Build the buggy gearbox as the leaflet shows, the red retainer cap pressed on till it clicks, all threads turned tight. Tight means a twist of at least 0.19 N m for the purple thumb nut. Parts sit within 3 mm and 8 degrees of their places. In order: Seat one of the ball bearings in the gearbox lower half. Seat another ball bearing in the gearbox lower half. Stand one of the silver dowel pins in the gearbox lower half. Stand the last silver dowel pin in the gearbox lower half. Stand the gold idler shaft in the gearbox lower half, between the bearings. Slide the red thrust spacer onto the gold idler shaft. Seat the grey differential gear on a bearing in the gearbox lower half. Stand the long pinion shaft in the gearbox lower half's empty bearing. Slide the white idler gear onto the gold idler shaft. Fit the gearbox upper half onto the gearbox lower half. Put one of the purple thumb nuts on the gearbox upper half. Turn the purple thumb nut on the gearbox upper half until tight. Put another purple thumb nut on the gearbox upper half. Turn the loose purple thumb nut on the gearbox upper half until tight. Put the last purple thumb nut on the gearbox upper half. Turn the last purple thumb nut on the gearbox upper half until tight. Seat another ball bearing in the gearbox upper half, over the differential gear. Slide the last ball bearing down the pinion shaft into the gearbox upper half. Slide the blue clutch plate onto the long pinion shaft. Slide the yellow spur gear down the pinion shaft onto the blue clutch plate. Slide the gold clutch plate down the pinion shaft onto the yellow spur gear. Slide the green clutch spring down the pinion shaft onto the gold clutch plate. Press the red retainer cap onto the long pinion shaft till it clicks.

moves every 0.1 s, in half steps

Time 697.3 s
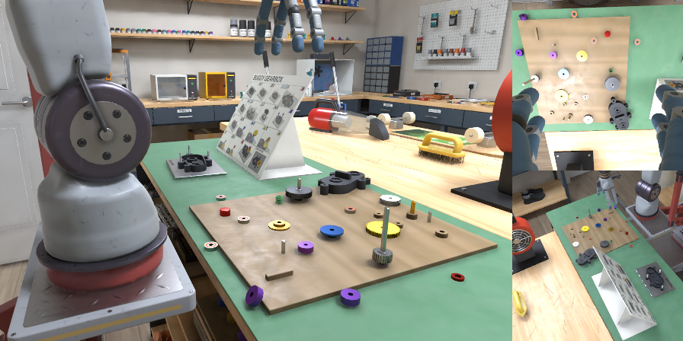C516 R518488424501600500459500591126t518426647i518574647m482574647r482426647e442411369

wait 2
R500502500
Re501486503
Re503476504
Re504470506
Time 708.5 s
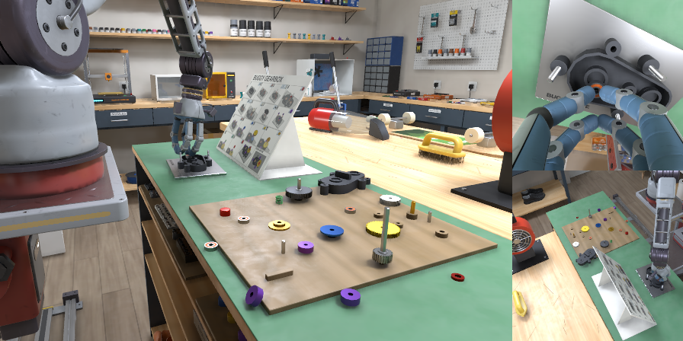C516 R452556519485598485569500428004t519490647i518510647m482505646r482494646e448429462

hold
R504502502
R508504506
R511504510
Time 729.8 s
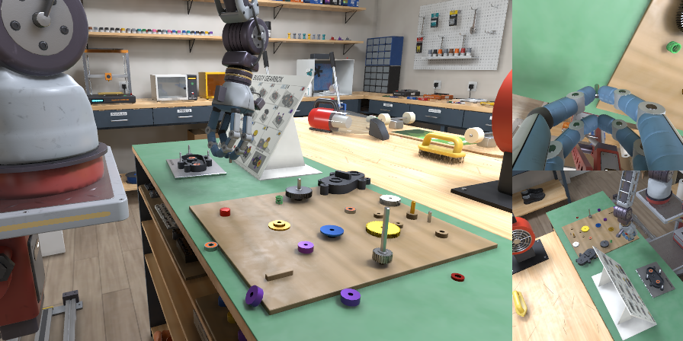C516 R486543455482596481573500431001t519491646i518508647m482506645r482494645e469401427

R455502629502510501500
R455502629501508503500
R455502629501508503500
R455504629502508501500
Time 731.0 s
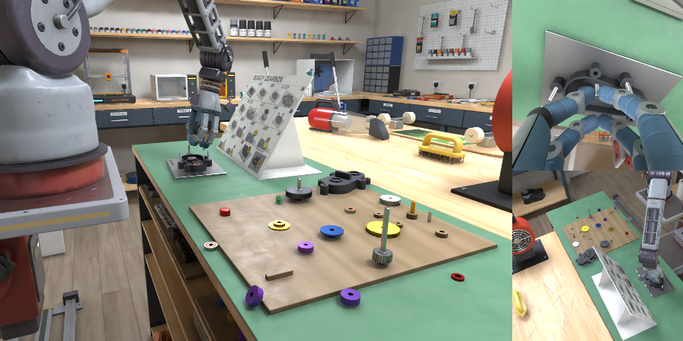C516 R462552522479596483564501423001t519491646i518508647m482506645r482494645e455432462

R500510500
hold
hold
R505506504
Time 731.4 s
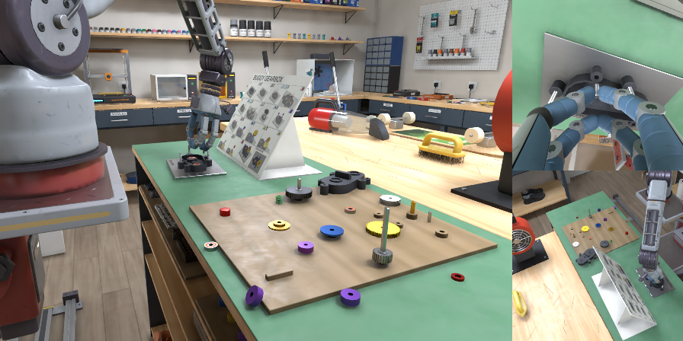C516 R462553522479596484564501423001t519491646i518508647m482506645r482494645e456433463

R510512507
R508516506
R503510504
R500506500
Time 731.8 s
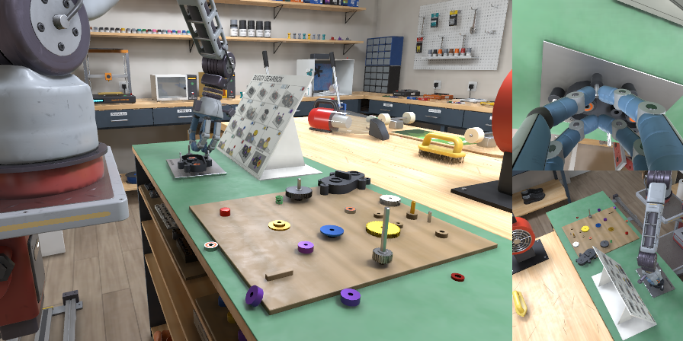C516 R464556523479596484564501423001t519491646i518508647m482506645r482494645e456435464

hold
R500502500
hold
R500502500
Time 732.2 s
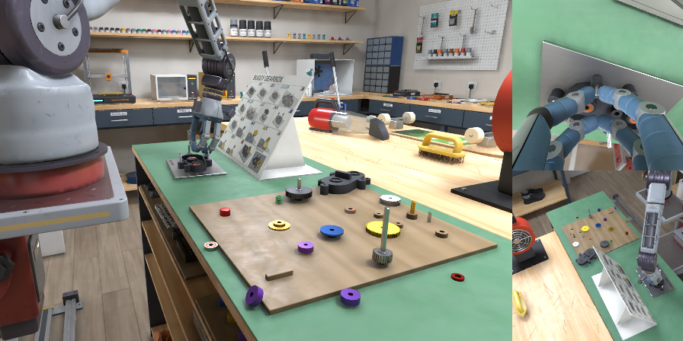C516 R464556523479596484564501423001t519491646i518508647m482506645r482494645e456435464

R500506500
R501512498
R500510500
R500504500
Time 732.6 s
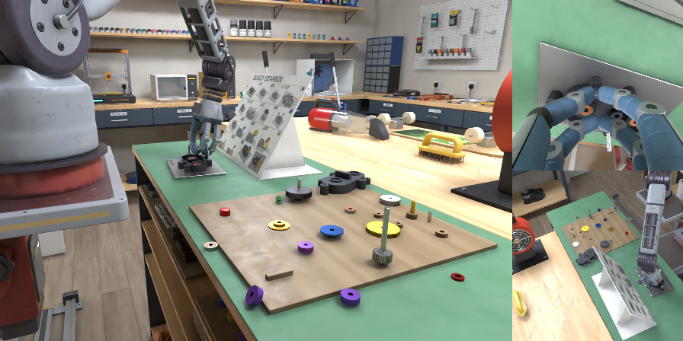C516 R464558523479596484564501423001t519491647i518508646m482506645r482494645e457436464

Rt500510495i500487495
hold
Rt500508496i500490496m500492496r500508496
Rt500503499i500497499m500497499r500503499
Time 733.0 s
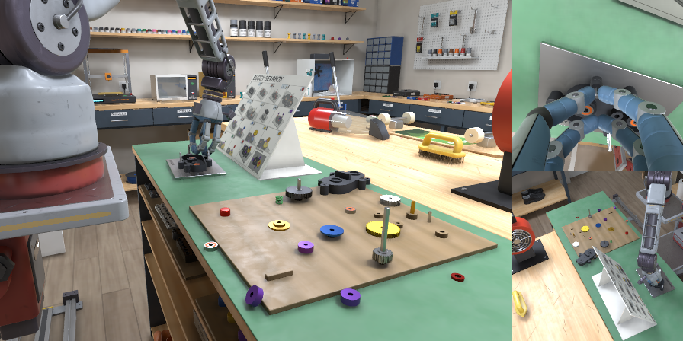C516 R464558523479596484564501423001t519491646i518508646m482506645r482494645e457436464

Rt500499500i500501500m500501500r500499500
hold
Ri500501500m500501500r500499500
Rt500500499i500502501
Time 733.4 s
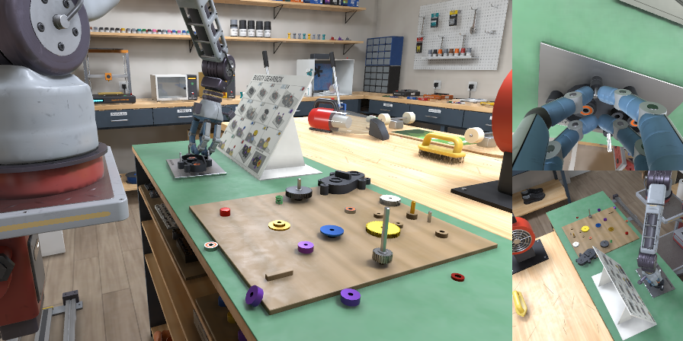C516 R464558523479596484564501423003t519489647i518508646m482507646r482492646e457436464

Rt500498500i500504501m500503500r500497500
Rt500494500i500509501m500507500r500494500
Rt500494500i500511501r500493501
Rt500497500m500506501
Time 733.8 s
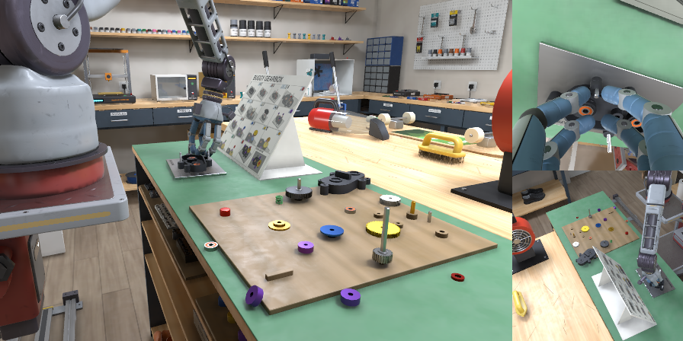C516 R464558523479596484564501423014t519484647i518514647m482513646r482488646e457436464

Ri500502500
Rt500501500i500499500r500498500
hold
hold
R500496500
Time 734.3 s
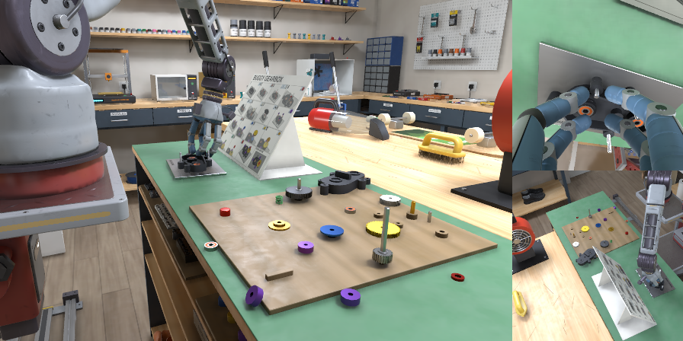C516 R464558523479596484564501423016t519484647i518516647m482516647r482484646e457436464

R500478500
R503454499
R511426492500494500500
R521406479500490500500
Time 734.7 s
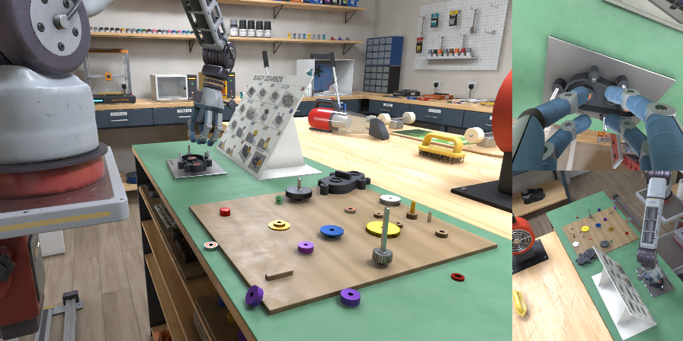C516 R465547522479596484566501425016t519484647i518516647m482516647r482484646e456431461

R545402457500486500500
R569414436498482499500
R586438419498480499500
R595460410498478499500
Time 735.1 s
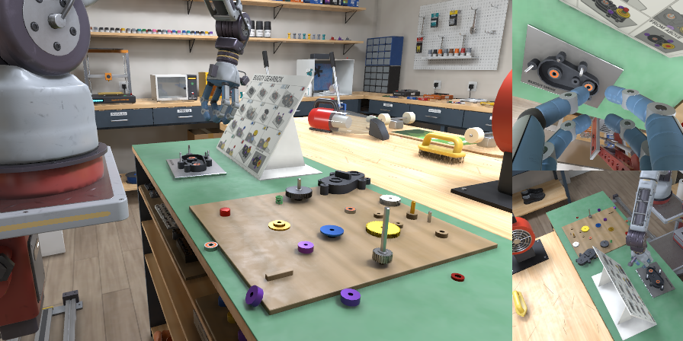C516 R477531510482597481573501432016t519484647i518516647m482516647r482484646e460417450

R601478407500476500500
R602488405500474500500
R602496405498474499500
R602500405498474499500
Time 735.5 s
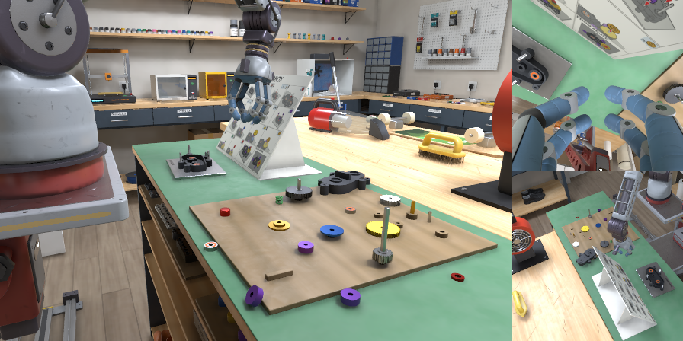C516 R501528488486596478586501448016t519484647i518516647m482516647r482484646e469411439

R602502405498472499500
R602500405498470499500
R602500405501470498500
R602500405501470498500
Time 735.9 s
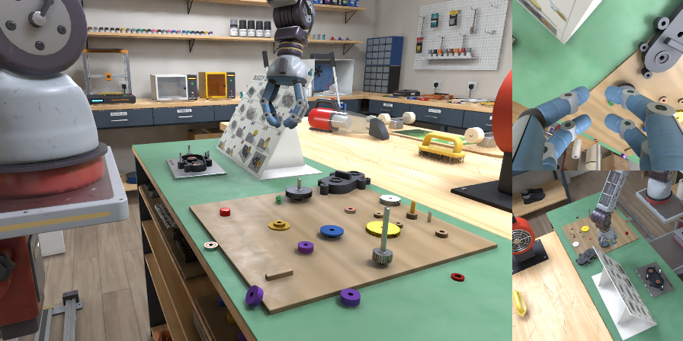C516 R523528467491597476595501467016t519484647i518516647m482516647r482484646e478408429

R604500406498470499500
R603500408498470499500
R604500406501472498500
R602500405501472498500
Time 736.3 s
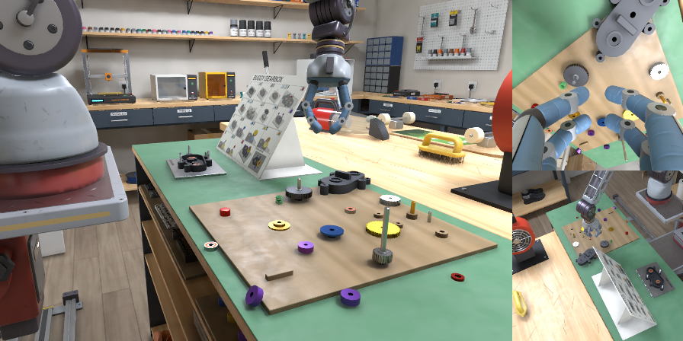C516 R545528447496597475599501488016t519484647i518516647m482516647r482484646e488408420

R603502408499472497500
R603502408499474497500
R603508408498476499500
R603514408500476500500
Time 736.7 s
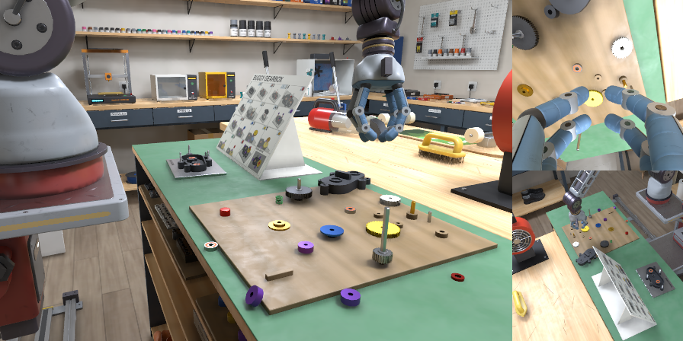C516 R566529427501597474600501507016t519484647i518516647m482516647r482484646e497411410

R598532412501478498500
R592546416501480498500
R575570432499482497500
R553582450499486497500
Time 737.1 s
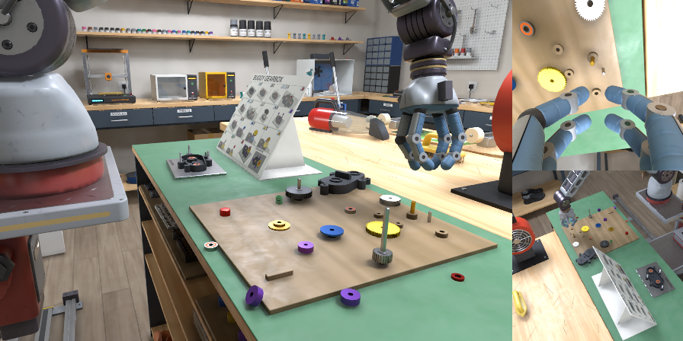C516 R584541411505597475598500520016t519484647i518516647m482516647r482484646e510420403

R530576475499490497500
R514558489501494498500
R503532499501496498500
hold
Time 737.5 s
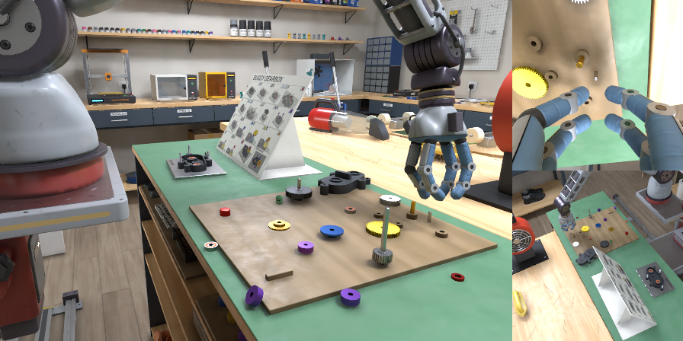C516 R587551409506597475597500524016t519484647i518516647m482516647r482484646e516428402

hold
hold
R500510500
R501524498
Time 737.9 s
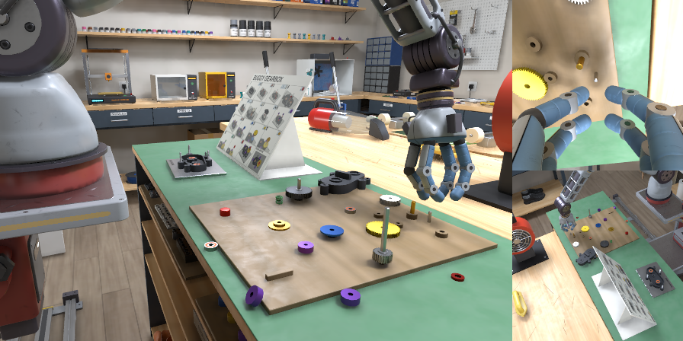C516 R587551409507597475597499525016t519484647i518516647m482516647r482484646e516428402

R499536497
R499538497
R499534497
R501524498
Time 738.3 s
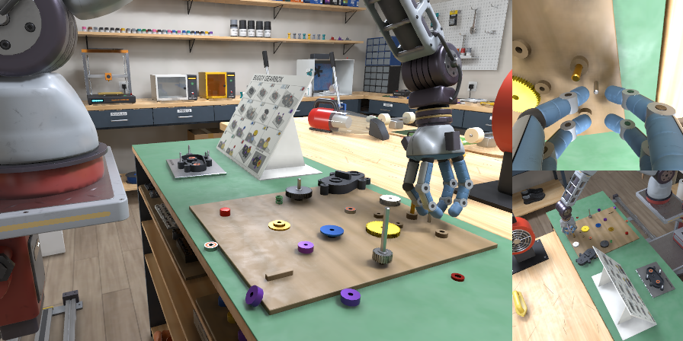C516 R587559408507597475597500525016t519484647i518516647m482516647r482484646e518433403

R500512500
R500504500
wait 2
Rt500502500i500498500m500498500r500501500
Rt500505500i500495500m500495500r500505500
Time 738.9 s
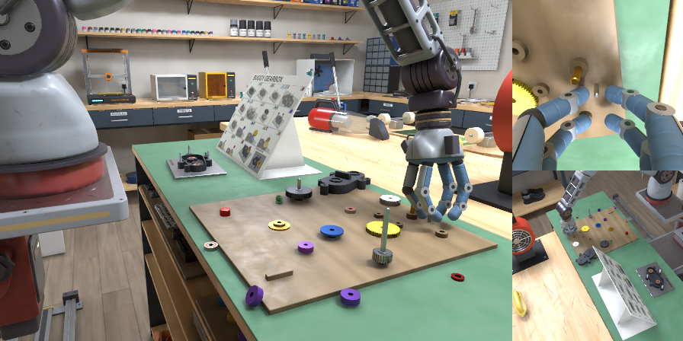C516 R587561408507597475597500524016t519484647i518516647m482515647r482484646e519433403

Rt500505500i500495500
Rt500505500i500495500m500495500r500505500
Rt500505500i500495500m500495500r500505500
Rt500505500i500495500m500495500r500505500
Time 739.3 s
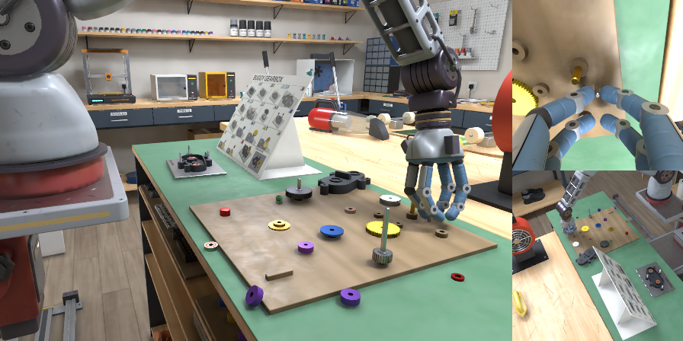C516 R587560408507597475597500524004t519490647i518511647m482510647r482490647e519433403

Rt500501500i500499500m500495500r500505500
Rt500502499i500497498m500498499r500501499
Rt500505497i500491496m500494497r500505497
Rt500509496i500487494m500490494r500510495
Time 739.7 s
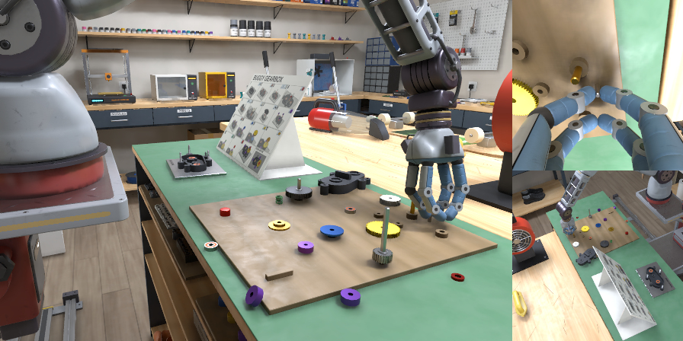C516 R587560408507597475597500524002t519491647i518510647m482506646r482493646e519433403

Rt500510495i500485493m500488494r500512494
R500492500i500486494
R500484500
R500476500t500509496
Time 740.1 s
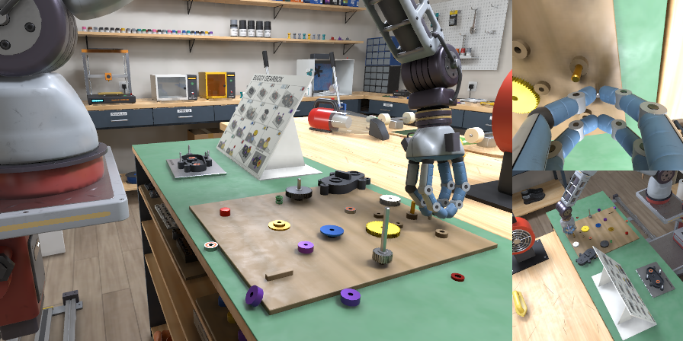C516 R587559408507597475597499525001t519492646i518509646m482505645r482494645e518432403

R500476500
R500484500499500502500
hold
hold
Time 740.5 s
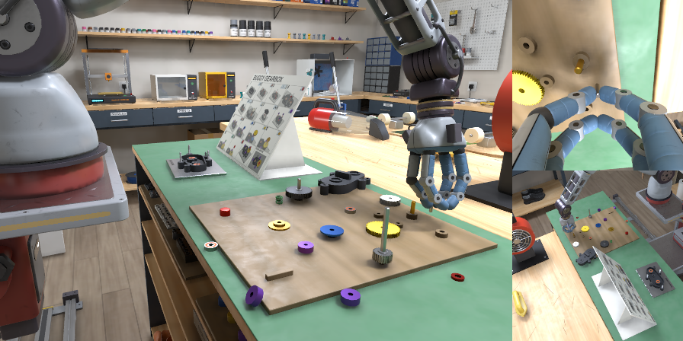C516 R587556408506597475597500525001t519492646i518509646m482505645r482494645e517431402

hold
R493482505
R478464514500504500500
R449456531500506500500
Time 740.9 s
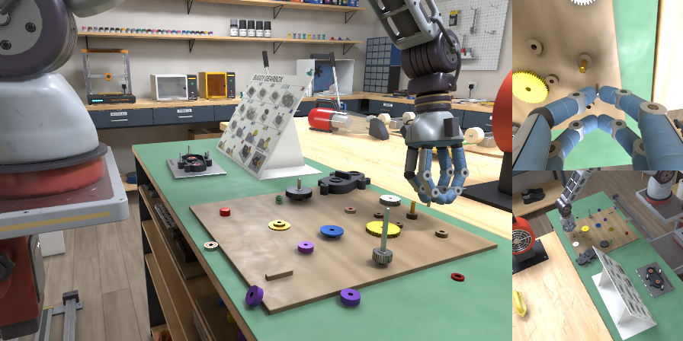C516 R585552409506597475597500524001t519492646i518509646m482505645r482494645e515428403

R424464547500508500500
R401472563500512500500
R391482569500516500500
R385490573500516500500
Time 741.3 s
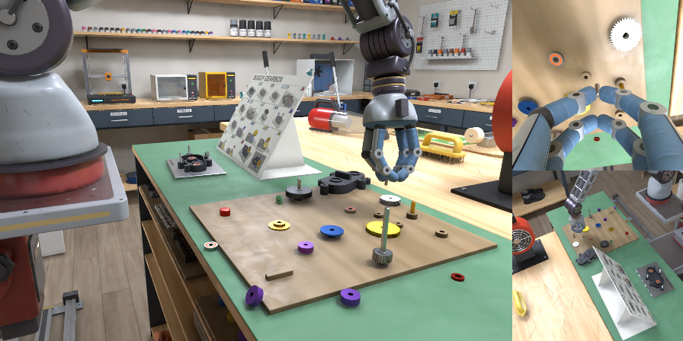C516 R566546422505597475599499516001t519492646i518509646m482505645r482494645e504417409

R383496572500518500500
R383498572500520500500
R385500573500520500500
R384500575499520502500
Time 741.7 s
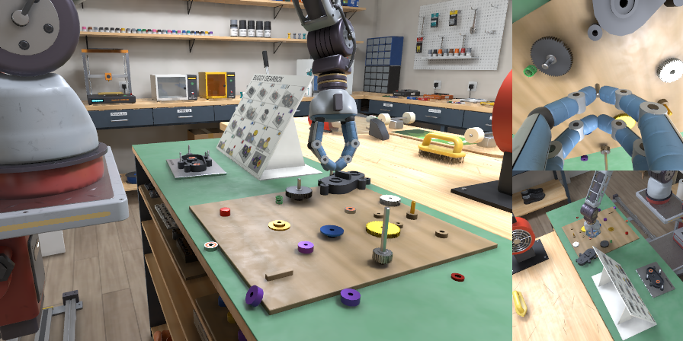C516 R541545437502597474600498502001t519492646i518509646m482505645r482494645e492411419

R385500573499520502500
R385500573500522500500
R385500573500522500500
R384500575502522501500
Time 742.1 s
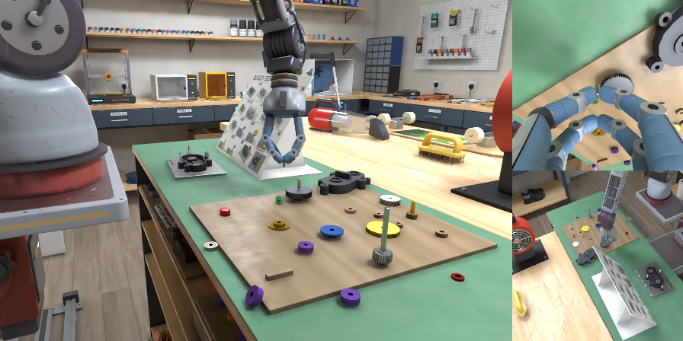C516 R517545453499596473599497487001t519492646i518509646m482505645r482494645e480409428

R385500573502522501500
R385500573500520500500
R384500575499520502500
R386500576499520502500
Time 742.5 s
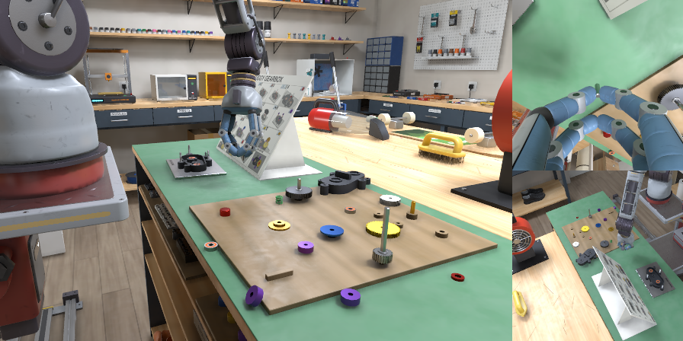C516 R495545466496596474597497474001t519492646i518509646m482505645r482494645e467408437

R386502576500518500500
R386506574502516501500
R386510574502516501500
R398518568500514500500
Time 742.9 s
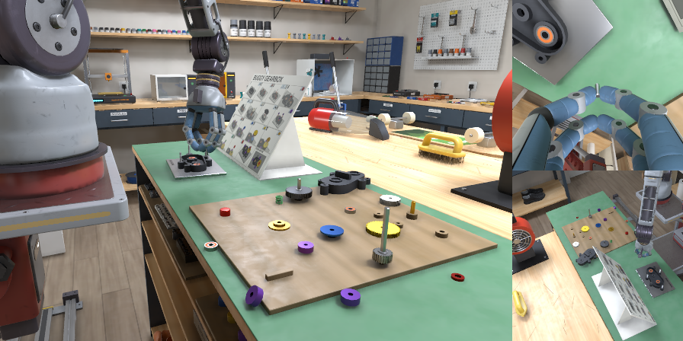C516 R471546482493596475593497462001t519492646i518509646m482505645r482494645e454411446

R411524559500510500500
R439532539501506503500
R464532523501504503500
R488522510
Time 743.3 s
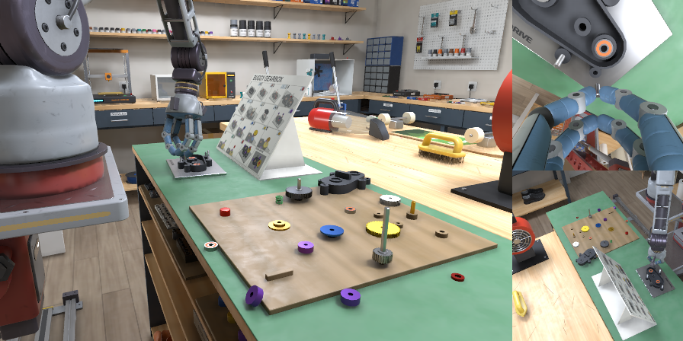C516 R454552493491596475590497456001t519492646i518509646m482505645r482494645e447417453

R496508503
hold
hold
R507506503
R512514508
